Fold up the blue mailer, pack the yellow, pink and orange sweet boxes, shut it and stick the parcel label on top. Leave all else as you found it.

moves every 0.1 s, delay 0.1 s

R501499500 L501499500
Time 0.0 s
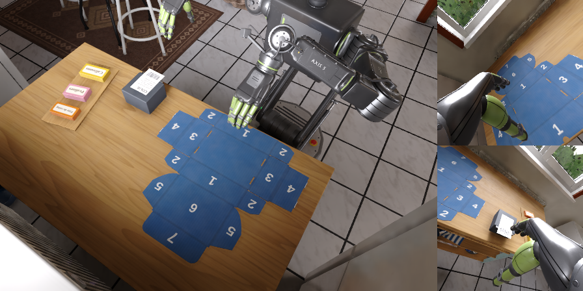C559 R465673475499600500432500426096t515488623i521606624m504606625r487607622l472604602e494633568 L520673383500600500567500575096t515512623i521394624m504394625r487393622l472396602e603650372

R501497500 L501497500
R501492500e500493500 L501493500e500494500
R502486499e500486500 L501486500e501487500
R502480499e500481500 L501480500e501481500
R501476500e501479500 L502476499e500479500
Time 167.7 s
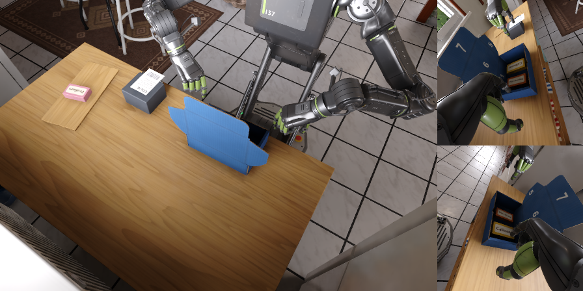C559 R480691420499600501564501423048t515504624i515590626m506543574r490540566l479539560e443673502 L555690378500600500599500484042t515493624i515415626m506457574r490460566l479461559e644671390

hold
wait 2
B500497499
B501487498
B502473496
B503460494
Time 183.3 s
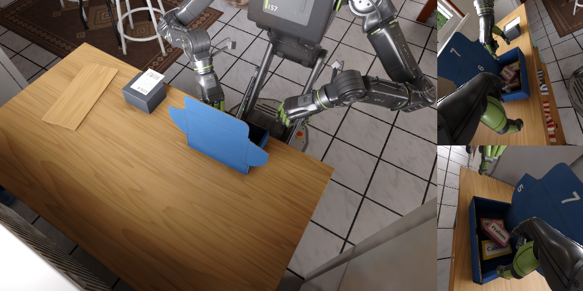C559 R496697405499600500539501408046t515505625i515588626m506543574r490540566l478540559e457681486 L558690385500600500599500484042t515493624i515415626m506457574r490460566l479461559e647671397

R476489539500484499500
R476489539501485500500
R479490534501487500500
R483492527500490500500
R490495516500494500500
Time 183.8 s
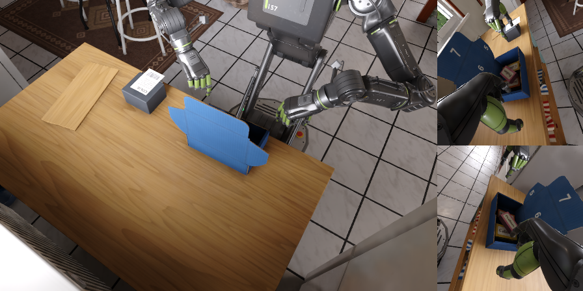C559 R482691426499600500563500422046t515505625i515588626m506543574r490540566l479539559e446673508 L558690386500600500599500484042t515493624i515415626m506457574r490460566l479461559e647671397

hold
hold
hold
R496497499497497497500t500499500i500502500 L501497496500503504500t500503501i499496500
R492495498493493495500 L501494492500507509500t500504501i499495500
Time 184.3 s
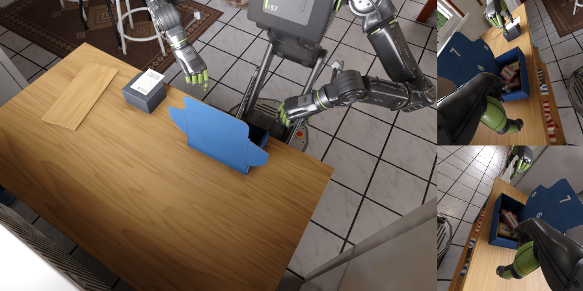C559 R481691427500600500565500424046t515505625i515589626m506543574r490540566l479539559e446672510 L558690385500600500599500483043t515493624i515414626m506457574r490460566l479461559e647671397

R489494497490491493500 L501493489501510512500t500503500i500496500
R487494497489490492500 L501493488501511514500
R486493496488489492500 L500493487501511515500
R487493495488489492500 L500493486501511514500
R487493495488489491500 L501493486501511514500
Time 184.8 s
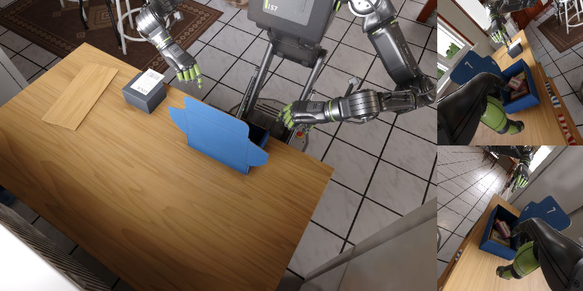C559 R475688424515597482576477439048t515504625i515590626m506543574r490540566l479539559e447674514 L557687379476597504591524465048t515497624i515410626m506457574r490460566l479461559e649673399

R486493496488489492500 L501494486501511514500
R486494496488489492500 L500494486501511515500
R487494494489489492500 L499493486501511515500
R486493488489489492500 L495493482501511513500
R485493480490488492500 L489494478502512512500
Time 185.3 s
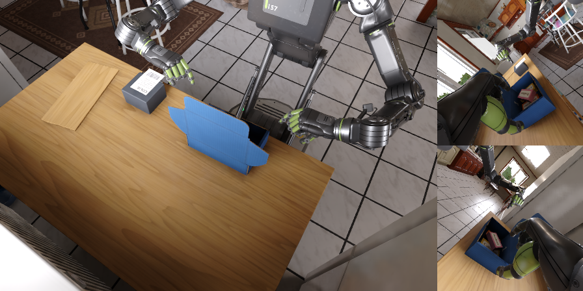C559 R468684419538586466580451466048t515504625i515590626m506543574r490540566l479539559e450678507 L555683369451586514570549448049t515497624i515410626m506457574r490460566l479461559e641678398

R486495470492488493500 L480495474502512510500
R487495462494488494500 L474495471502512508500
R489495463495490495500 L474495472502511507500
R490495466496491496500 L476495475501509506500
R496496469496494497500 L475495481501506505500
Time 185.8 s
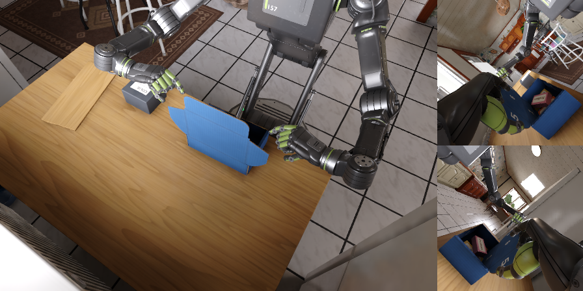C559 R462682402554577466578439487048t515504625i515590626m506543574r490540566l479539559e453673483 L543681356443577529550561438049t515497624i515410626m506457574r490460566l479461559e619673388

R506495470497498498500 L470495489501503504500
R515498474498503499500 L469497499500498502500
R522499482499510500500 L473499509500491500500
R522499492500515500500 L482499515500485500500
R515498502500518500500e497529534 L494498514500482501500e533531515
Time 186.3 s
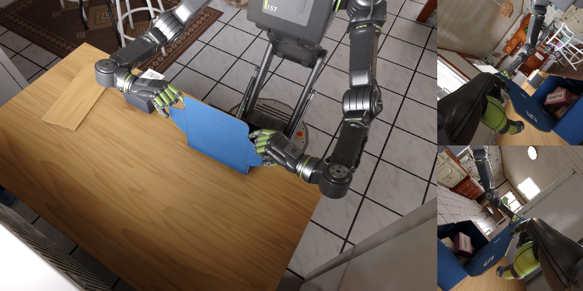C559 R468681388555574461576436486048t515504625i515590626m506543574r490540566l479539559e458669469 L528680354438574527549563441049t515497624i515410626m506457574r490460566l479461559e603668386

R509498506500518500500e496524537 L502498511500481501500
R507499507500518500500 L503499509500481500500
R506500506500519499500t501500500 L502500509500481500500t501500500
R507499506499519499500 L502499509500481501500
R508499506499518500500 L502499510500482501500
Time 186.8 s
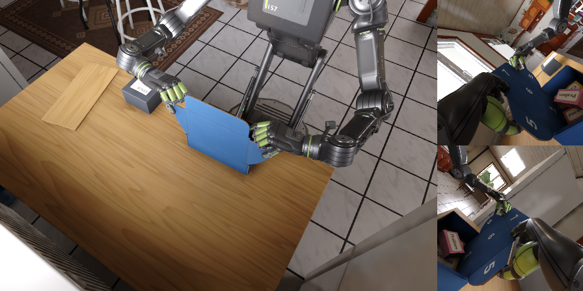C559 R472681390538574445567437461049t513503624i516590626m506543574r490540566l479539559e456682488 L527679358433574504567563460050t513498624i515410626m506457574r490460566l479461559e621682394

R509500505499518501500t503501500 L500500510499482501500t503499501
R509500503499518501500 L499500509498482501500
R510500502498518502500t504501500i499501499 L498500510498482501500t504498501
R511500502498519502500 L496500510498481500500t503499500
R512501502498519502500t504501500 L495501511498481500500t502494500i500505500m500500499r500500499
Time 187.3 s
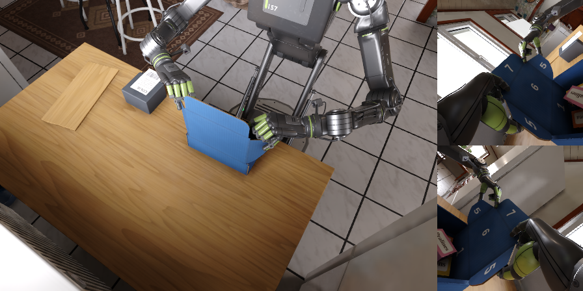C559 R475681391515573434553437443048t514503624i515589625m506543574r490540566l479539559e457688503 L527679362434573479575563482049t514497625i515410626m506457574r490460566l479461559e633687402

R515501500498517502500i499502500 L492501513497483501500t501493500i500507500m500500497r500500497l500500498
R520500497498516503500 L488501516496484501500t501491500i500508500
R522500494497514504500t504501501 L484501516496486500500t502490500i501507500m500500497r500500497l500500497
R521500491497510504500i501499500 L481499514495490500500t503503500i500493500m500500503r500500502l500500502
R517500491498505503500 L483499510496494500500r500500502l500500502
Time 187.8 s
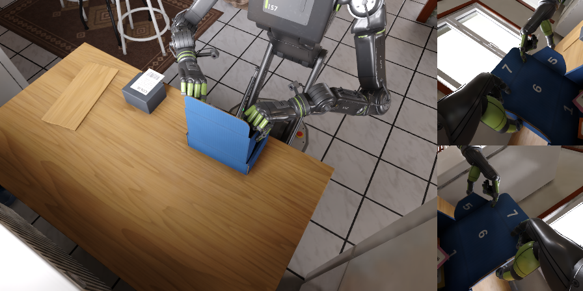C559 R483680390491570429539437433051t515502624i514591625m506543574r490540566l479539559e466696505 L521679368442569456577564500040t513493624i516419626m507457571r490460563l479461557e631696411

R510501495t503503500 L491500506498498500500t503505500
Lr500500501l500500501
Rt503503500
L500500500t504498501
Rt503503501
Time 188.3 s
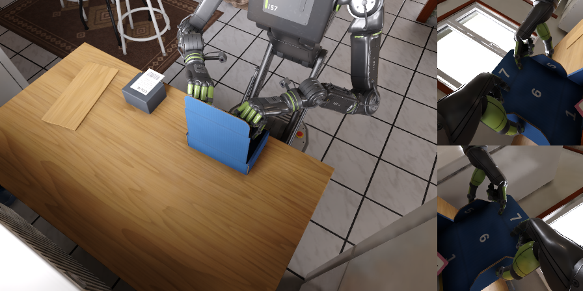C559 R487681388487569428538437433049t516502624i515590625m506543574r490540566l479539559e472700502 L518679370444568453577564500052t514500624i515410626m506457574r490460566l479461560e624700414

R495499505501499499500t501502500i500488500 L504500498501501500500t503496500
R483498514503495495500t500509500i500490500m500500499r500500499 L514499493504503500500
R471495523507493492500m500500498r500500498l500501499 L524498490507505499500t502497500
R463494528511493491500t500511500i500495500m500500498l500501498 L531497490509507497500t501497500
R460491527513496490500t500510500i500492500m500500498r500501498 L534495489511506496500
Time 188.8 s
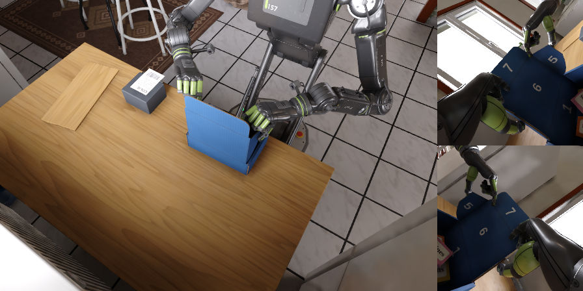C559 R476680396500576435538440430035t516512624i515579625m506544573r490540565l479539558e458689511 L527679367442573463578562500048t517496624i515410626m506457574r490460566l479461560e636692408

R459487520515500489500t500510499i500491499m500500498r500501498l500500498 L535493483512504495500t499500500
R467481510515504490500t499500500i500502500m500500502r500500502l500499502 L531494479513502494500t498501500
R482473500514509494500t500498500m500500503r500500502l500500502 L527494477514500494500
R495467494513513497500r500500502 L520496480514500495500t499501500
R503463491512515498500r500500501l500500501 L511498485514501497500
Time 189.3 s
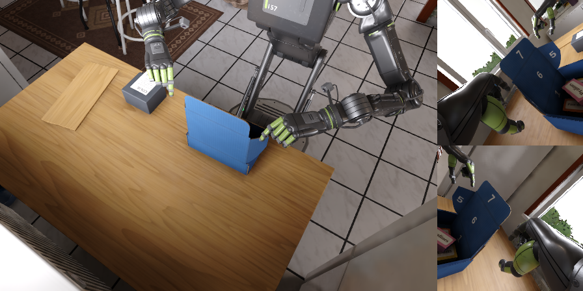C559 R462671401507589454523454414029t515517624i515577625m506543574r490541565l478539559e449677510 L541677358449584482584553511048t515496624i515410626m506457574r490460566l479461560e646680403

R507464489511516499500 L504501490514501498500
R510466486511516499500 L499503493514501498500
R517470482511515499500 L496504494514501498500
R528476475511515499500 L495504495514501498500
R537482470511516498500 L496504494514501498500
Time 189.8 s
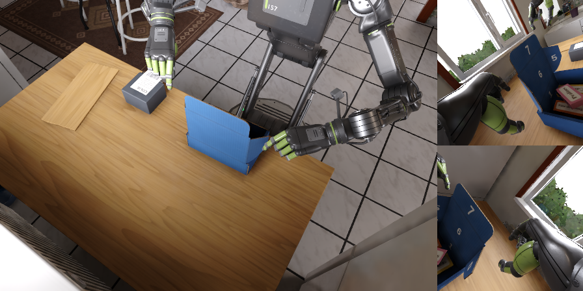C559 R468654393499596473496473404029t515516624i515578625m506544574r490540566l478539560e446664487 L542679353452587506586546523049t515497624i515410626m506457574r490460566l479461560e641677397

R542485468511516498500 L497505494514501499500
R540487470510514499500 L497504495512500499500
R534488475508512499500 L497503497510500499500
R523492483505508499500 L498501499507501499500
R510496493502504500500
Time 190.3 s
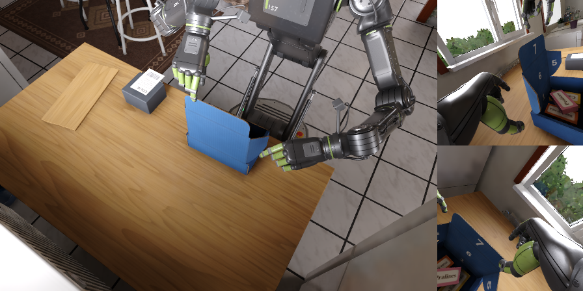C559 R489647377498600492469492405029t515516624i515578625m506544574r490540566l478539560e462647454 L541682350454584528587537531049t515497624i515410626m506457574r490460566l479461560e633676393

hold
hold
R500499502
L500499500
hold
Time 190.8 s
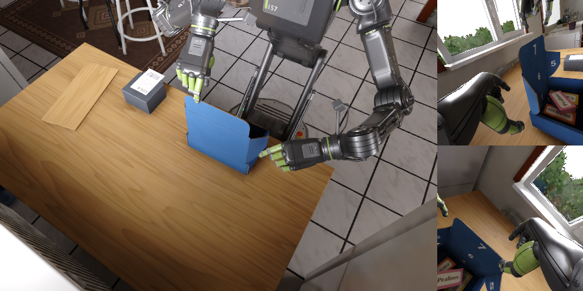C559 R489647377497600492468492406029t515516624i515578625m506544574r490540566l478539560e463647453 L540682351454585528588537531049t515497624i515410626m506457574r490460566l479461560e633676393

hold
hold
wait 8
R500507502t500505500i500495500
R501514502500499500500
R501519502t500505500
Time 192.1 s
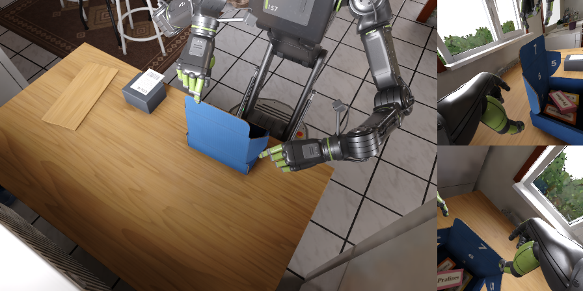C559 R489648377497600492468492406028t515517624i515577625m506544574r490540566l478539560e463648453 L541682350454584528588537531049t515497624i515410626m506457574r490460566l479461560e633676393

R501520502t500504500i500496500
R500519502499500500500i500496500
R500516501t500503500i500496500
R500509501t500503500i500496500
Rt499504500i499496500
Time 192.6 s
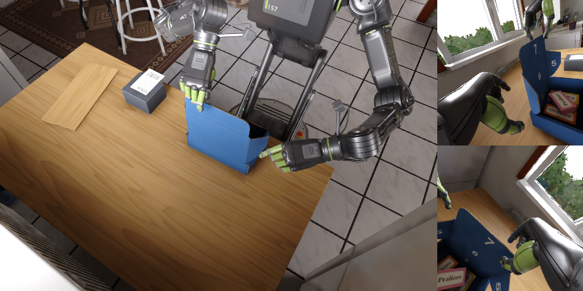C559 R490658377497600491469491405018t515524624i516570625m506544574r490540566l478539560e462655456 L540682350454584528588537531049t515497624i515410626m506457574r490460566l479461560e633676393

Rt499504500i499496500
Rt500504500i500496500
Rt500504500i500495500
Rt500504500i500495500
Rt500504500i501495500
